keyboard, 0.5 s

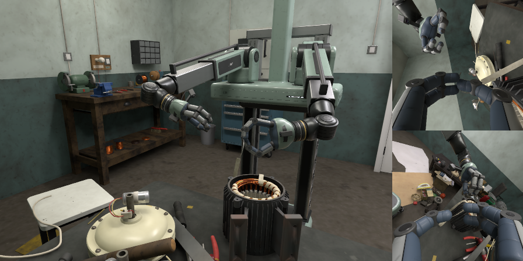R 44 198 772, 84 40 -37, -6 -60 -80, 18, tips 0 -18 129, 12 17 131, -12 17 131. L 131 215 689, -99 13 -5, 13 96 -24, 0, tips 0 7 129, 12 -5 130, -12 -4 130. Camera 455, 0 26 96, 100 1 0

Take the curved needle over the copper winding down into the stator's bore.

R> r1 w1 x1 L> d2 s42 i15 q19 l7
